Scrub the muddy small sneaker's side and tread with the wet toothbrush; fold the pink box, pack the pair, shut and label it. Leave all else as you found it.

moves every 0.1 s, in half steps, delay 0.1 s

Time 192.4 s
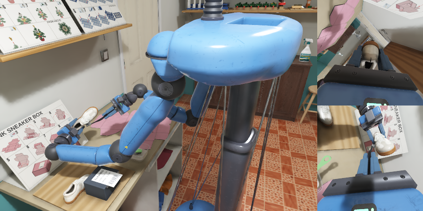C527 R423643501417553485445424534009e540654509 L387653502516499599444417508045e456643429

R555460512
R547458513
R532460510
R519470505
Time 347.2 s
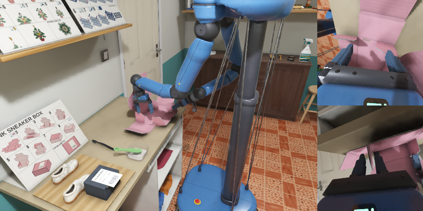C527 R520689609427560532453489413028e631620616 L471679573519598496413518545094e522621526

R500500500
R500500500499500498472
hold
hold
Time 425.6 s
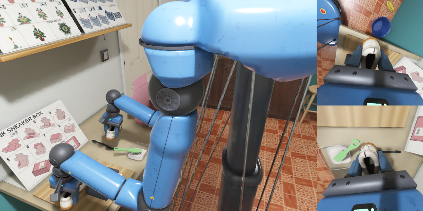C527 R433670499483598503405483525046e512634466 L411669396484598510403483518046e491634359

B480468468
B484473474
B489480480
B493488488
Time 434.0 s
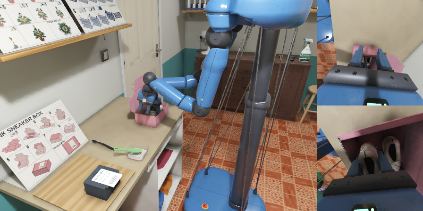C527 R486692581504600498411504546046e563625588 L471661546480596518408475529040e549635501

R501546502501500502510
R499524503501500502505
hold
R501500502
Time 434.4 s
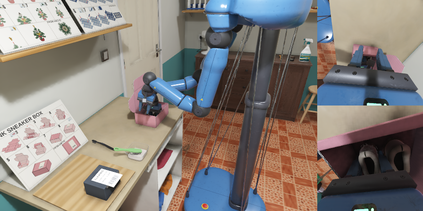C527 R486701581503600498411504546046e562624588 L471662546480596518408475529040e549635501

hold
hold
hold
hold
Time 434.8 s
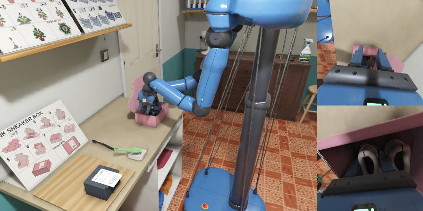C527 R486701581503600498411503546050e562624588 L471662546480596518408475529040e549635501

R500484500
R500470500
R502466499
R502460499
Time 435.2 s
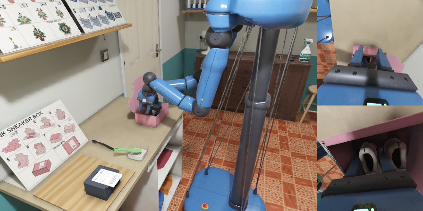C527 R486697581503600498411503546051e563624588 L471662546480596518408475529040e549635501

R500430500
R502402506501500502497
R512402529500500511500
R526418556499498518494
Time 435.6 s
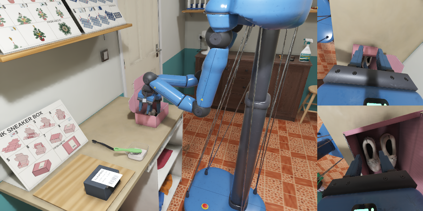C527 R486679582500600498411501546051e565626589 L471662546480596518408475529040e549635501

R538438580500498522500
R546454594504500524497
R548462599507500523500
R545464596508502518500
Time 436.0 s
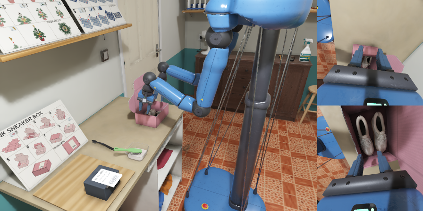C527 R495666600483599500412485545042e579632594 L471662546480596518408475529040e549635501

R537470578508502514500
R526478556506502510500
R513490531504502505500
hold
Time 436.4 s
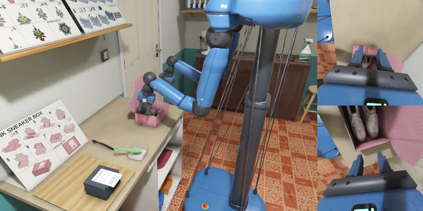C527 R502660615473596504415474546042e590634596 L471661546480596518408475529040e549635501

hold
hold
R493476494509484505500 L487482505510502498500
R486452487517466510500 L470460511523506497500
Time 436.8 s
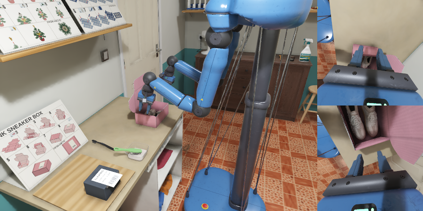C527 R502660616473596505414473544042e590634596 L471661546480596519408475529040e549635501

R476432480524452511500 L454444515530510494500
R470418476531444513497 L444440521535514490500
R466412471536440513500 L437454526536518483500
R463414470537440510500 L437472526533520475500
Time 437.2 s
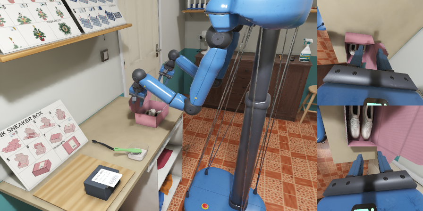C527 R497644611460591512409459502040e588634595 L460649551489590543409474531040e537632503

R458420468538440508495 L445486523526518469500
R452428464538442503484 L455496521519514468500
R445442458538442497500 L462500518515510470500
R438456455537442491486 L471498512514508470500
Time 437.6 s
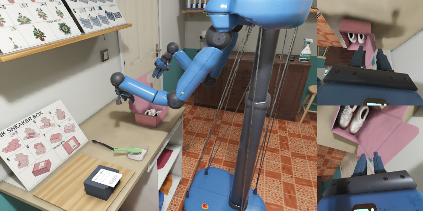C527 R487627603449585517422463450023e578631593 L448647556516579559409489539040e517623504

R432468451539442484500 L480498509511506476500
R429476450537446480491 L487500505506504484500
R442482459529456481500 L493500503503500492500
R462488471520468485500
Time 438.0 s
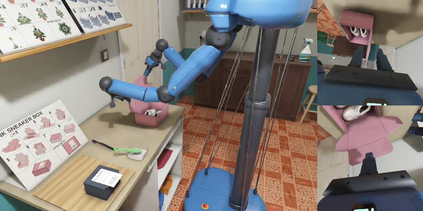C527 R471620592453586520448492415000e561623588 L444647558531571563410501543040e505615505

R481492486510484494500
hold
R503498501500500500500
hold
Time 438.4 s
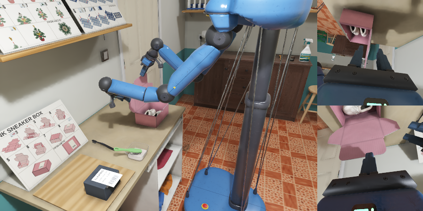C527 R468619590455587521458500409000e555619585 L444647558531571564409501542040e504615505

R493500499 L502504504
R459502500498500494500 L510522520501500502500
R425504501494498492500 L522540536502500506484
R421510498494498490500 L521542539
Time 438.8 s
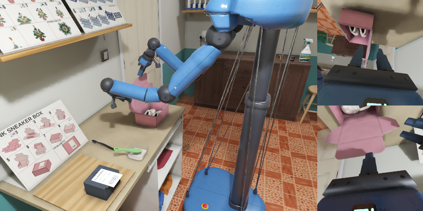C527 R462619590457588520458500409000e552617585 L446650561530571564409500542040e505615506

R438518496495500487500 L513534531501498502460
R471530493495500489500 L508518518
R500538489495500493500
R510526492
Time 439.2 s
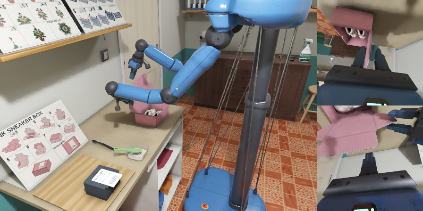C527 R451625589465592516458500409000e541608586 L448656567528571565409498542023e509618508

hold
hold
hold
hold
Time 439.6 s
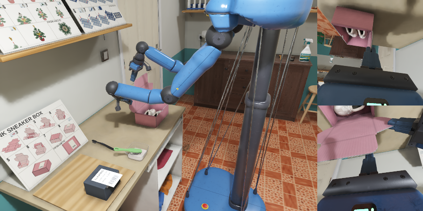C527 R452627588466593516458500409000e543609586 L449656566528571565409498542002e509618508

R517498493
R533498486
R535498485
R529498488 L500498500500500500500
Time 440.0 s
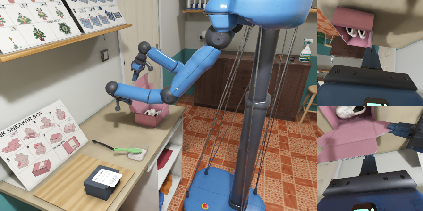C527 R456627586465593516458500409000e545611585 L449656566528571565409498542002e509618508

R527502487
R529508486501500502500
R520506490
hold
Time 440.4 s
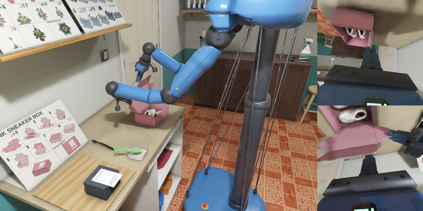C527 R462628584464592516458500409000e549615584 L449656567529571565410497543002e509618508

R504500498
hold
R506504498
R522518491501500502500
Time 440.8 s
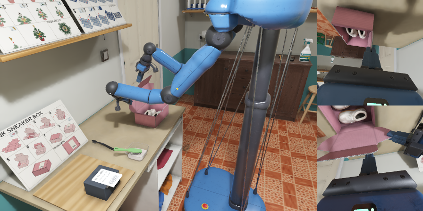C527 R462628583464592516458500409000e550616584 L449656566528571565410497543002e509618508

R539534484504500505500
R542548480506500508500
R534560483505500511500
R522564491505500513500
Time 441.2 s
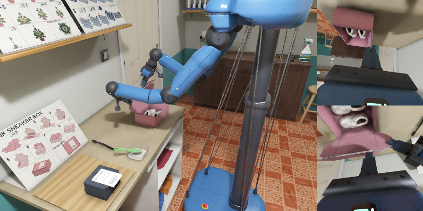C527 R469635580459589519458500409000e559622583 L449656566528571565410497543002e509618508

R509560496506500515500
R500550500505500513500
R497540503504500509500
R497522503
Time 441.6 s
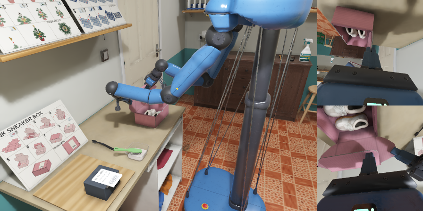C527 R471647579450584523458499409000e571628583 L449656567528571565409498542002e509618508

R500504500
R502476499498500494500
R504450498495500489500
R493434503494500485500
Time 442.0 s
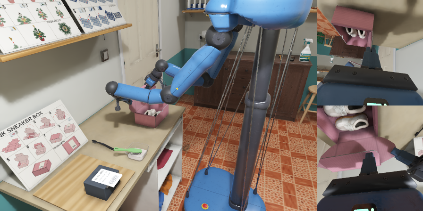C527 R471645579452585522458500409000e571628584 L448656567528571565409498542002e509618508

R482430514494496485500
R486436543497474493500
R497448575500452500510
R510464591503444503509 L503498501
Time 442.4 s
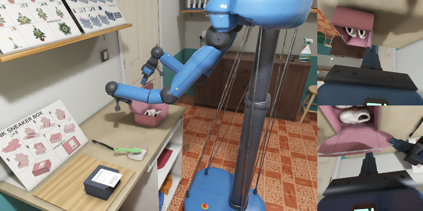C527 R468631586456589513471500404000e561623585 L448656566529571565409498542002e509618508

R520478594506442504517
R527490595508442503500
R529500594510444502518
R531504593509446505500
